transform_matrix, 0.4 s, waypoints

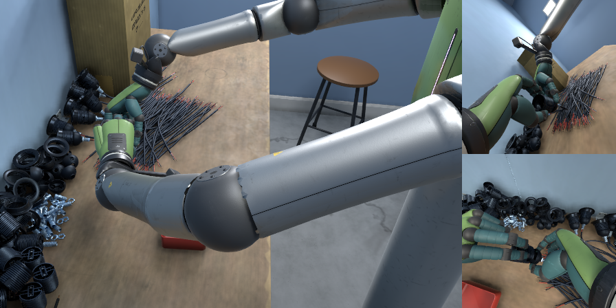R 680 -36 95, -34 53 -78, 94 19 -28, 16, tips 17 25 124, 18 67 125, 6 45 63, -10 43 56, -22 42 51. L 668 3 126, 39 -63 -67, -26 62 -74, 30, tips 15 -23 124, 25 -69 126, 7 -68 125, -10 -43 56, -22 -42 51. Camera 270 709 714, 17 -77 -61, -96 -26 6
right matrix: 0.005 0.942 -0.337 0.680 0.828 0.185 0.529 -0.036 0.561 -0.281 -0.779 0.095; gripper: 0.016; thumb: 0.017 0.025 0.124; index: 0.018 0.067 0.125; middle: 0.006 0.045 0.063; ring: -0.010 0.043 0.056; little: -0.022 0.042 0.051
left matrix: -0.881 -0.263 0.394 0.668 -0.466 0.624 -0.627 0.003 -0.081 -0.736 -0.672 0.126; gripper: 0.030; thumb: 0.015 -0.023 0.124; index: 0.025 -0.069 0.126; middle: 0.007 -0.068 0.125; ring: -0.010 -0.043 0.056; little: -0.022 -0.042 0.051

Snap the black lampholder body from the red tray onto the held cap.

right matrix: 0.005 0.942 -0.337 0.680 0.828 0.185 0.529 -0.036 0.560 -0.282 -0.779 0.094; gripper: 0.001; thumb: 0.020 0.052 0.115; index: 0.020 0.041 0.115; little: -0.021 0.041 0.051
left matrix: -0.923 -0.227 0.310 0.671 -0.384 0.535 -0.753 0.003 0.005 -0.814 -0.581 0.120; gripper: 0.015; thumb: 0.021 -0.065 0.105; index: 0.021 -0.044 0.117; middle: 0.005 -0.048 0.116
